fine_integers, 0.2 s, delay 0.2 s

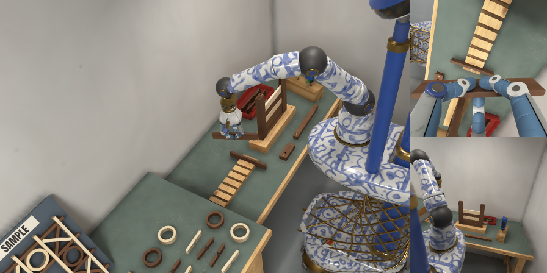R 464 267 256, -1 -3 -100, 99 -17 0, 11, tips 0 -13 146, 10 4 145, -14 8 147. Base. Camera -239 1207 1395, 49 -53 -69, -82 -55 -15
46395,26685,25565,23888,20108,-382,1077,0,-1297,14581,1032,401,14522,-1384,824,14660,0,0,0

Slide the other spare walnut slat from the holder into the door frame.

46407,19583,33132,21916,22520,-622,0,0,-1171,14483,813,491,14470,-877,514,14405,8,10,4
